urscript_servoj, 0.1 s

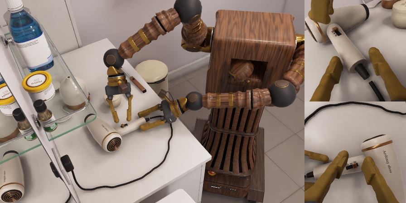R joints 145 -4 -50 102 -105 62 -103, 501 -424 98, 55 22 -81, 37 -93 0, 26. L joints 94 -19 78 71 30 22 73, 445 -368 26, 36 -87 -32, -92 -38 0, 49. Torso joints 222. Camera 1111 -104 874, -66 -22 -72, -25 97 -7
servoj([2.5373, -0.0687, -0.8718, 1.7784, -1.8340, 1.0872, -1.8024]) # right
rq_move(188) # right
servoj([1.6413, -0.3327, 1.3563, 1.2313, 0.5201, 0.3767, 1.2760]) # left
rq_move(129) # left
set_torso([0.222])

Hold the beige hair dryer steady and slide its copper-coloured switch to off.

servoj([2.5256, -0.0641, -0.8616, 1.7791, -1.8209, 1.0748, -1.8129]) # right
servoj([1.6376, -0.3373, 1.3548, 1.2234, 0.5194, 0.3745, 1.2746]) # left
rq_move(163) # left
